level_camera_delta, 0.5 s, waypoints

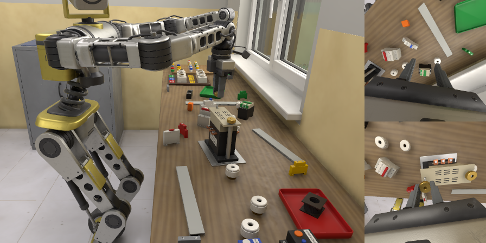R 136 301 980, 0 100 0, 34 0 -94, 25. L 191 270 1338, 0 100 0, 71 0 70, 48. Base. Camera 502, 1 39 92, 100 -3 0

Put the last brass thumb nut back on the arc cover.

R499514500500500500475 L500500500500499500500 B500500500
